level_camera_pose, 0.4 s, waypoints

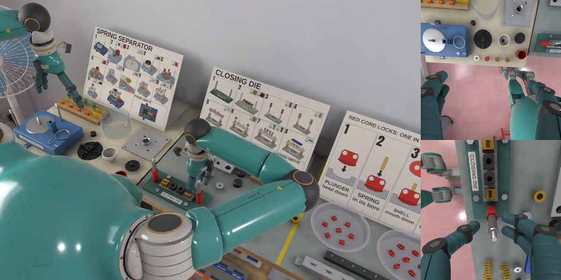R -12 894 709, 1 100 3, 49 -4 87, 33, tips 0 -26 145, 12 24 146, -12 24 146. L -416 666 852, 0 100 0, 87 0 -49, 126, tips 0 75 145, 12 -74 147, -12 -74 147. Base. Camera 1794, 2 70 71, 100 -3 0
R497724427501600503549496587033t500500500i500500500m500500500 L396666463500600500587500451126t500500500i500500500m500500500 B500500500

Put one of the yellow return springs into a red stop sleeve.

R503708425501600502544498590035t500499501i500501500m500501500
